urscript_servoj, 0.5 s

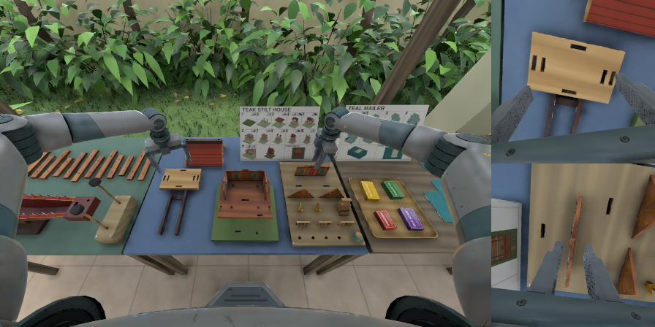R joints 73 41 -92 74 -99 74 -56, 691 -342 885, 0 0 -100, -100 0 0, 32. L joints 83 43 -108 83 87 -67 61, 660 331 901, 0 0 -100, 34 -94 0, 128. Torso joints 829. Base. Head 0 50. Camera 134 0 1550, 64 0 -77, 0 -100 0
servoj([1.2789, 0.7156, -1.6063, 1.2852, -1.7264, 1.2862, -0.9731]) # right
rq_move(191) # right
servoj([1.4532, 0.7508, -1.8832, 1.4477, 1.5251, -1.1722, 1.0719]) # left
rq_move(0) # left
set_torso([0.829])
set_base([0.000, 0.000, 0.0000])
set_head([-0.0004, 0.8720])

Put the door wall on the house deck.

servoj([1.2241, 0.6820, -1.6123, 1.2151, -1.7433, 1.2291, -1.0007]) # right
set_base([0.000, 0.000, 0.0003])
